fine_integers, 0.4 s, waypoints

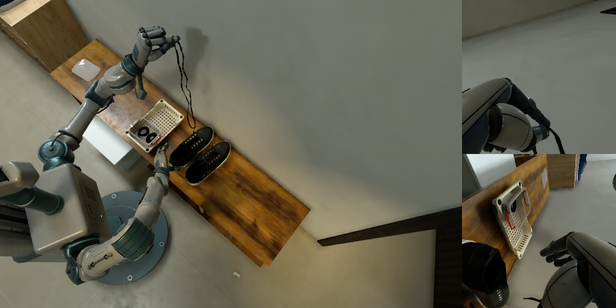R 452 106 614, 69 23 -69, -30 96 2, 93, tips 15 -10 122, 21 104 119, 4 105 123, -12 106 119, -28 101 98. L 592 213 1187, 100 0 2, 2 0 -100, 0, tips 14 -46 123, 23 -52 120, 6 -35 73, -8 -29 64, -17 -31 56. Camera 466 -383 1849, 18 31 -94, 91 -42 4
45223,10580,61377,-3415,23080,1685,9310,1508,-994,12181,2106,10396,11884,415,10506,12260,-1209,10616,11939,-2836,10122,9807,59158,21330,118689,-11935,11947,-12153,0,1444,-4595,12264,2261,-5199,12031,628,-3495,7344,-783,-2913,6437,-1672,-3140,5648

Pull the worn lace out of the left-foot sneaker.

45235,10602,61368,-3407,23078,1684,9310,1450,-940,12205,2138,10483,11832,412,10554,12257,-1152,10700,11897,-2830,10139,9798,59147,21325,118699,-11932,11946,-12154,0,1788,-6641,11319,1973,-3804,11411,657,-3463,7208,-809,-2925,6396,-1660,-3166,5701
